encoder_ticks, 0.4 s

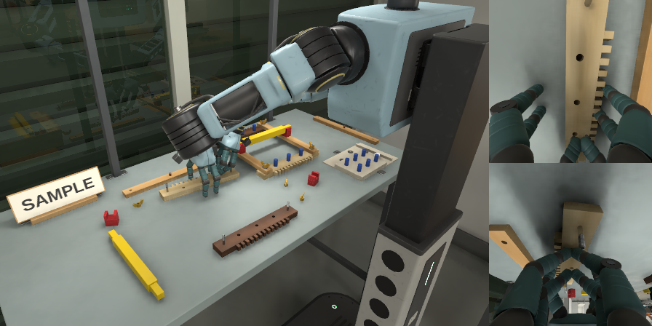R joints 50 -12 -75 47 -116 54 52, 458 198 42, 2 50 -87, -100 3 -1, 0, tips 19 -5 131, 19 8 131, -19 8 131, -19 -4 131. L joints 44 49 -70 92 -120 75 34, 449 256 16, 0 1 -100, 99 -13 0, 82, tips 19 52 131, 19 -47 131, -19 -46 131, -19 41 131. Torso joints 802. Base. Camera -348 774 641, 65 -56 -50, -65 -76 1
2620,1910,1200,2583,724,2663,2643,0,19,-5,131,19,8,131,-19,8,131,-19,-4,131,2546,2609,1246,3093,678,2899,2435,82,19,52,131,19,-47,131,-19,-46,131,-19,41,131,802,0,0,2048

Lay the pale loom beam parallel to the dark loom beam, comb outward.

2614,1886,1203,2524,734,2643,2606,0,18,4,127,19,-6,125,-19,-5,125,-19,10,125,2547,2606,1247,3086,682,2897,2429,96,19,60,132,19,-58,132,-19,-58,132,-19,56,132,801,0,0,2048
